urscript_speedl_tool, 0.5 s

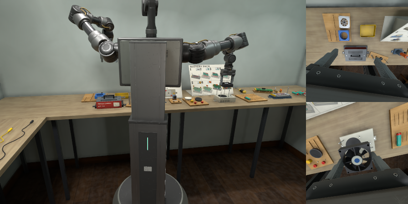R 619 398 1589, 0 100 0, 99 0 14, 80. L -357 217 1610, 0 100 0, 100 0 -8, 110. Base. Camera 1356, 0 34 94, 100 0 0

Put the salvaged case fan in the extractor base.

speedl(in_tool([0.019, -0.019, 0.007, 0.00, 0.00, -0.02]), a=5) # right
rq_move(99) # right
speedl(in_tool([0.000, 0.000, 0.000, 0.00, 0.00, 0.00]), a=5) # left
rq_move(0) # left
set_base([0.000, 0.000, 0.000])
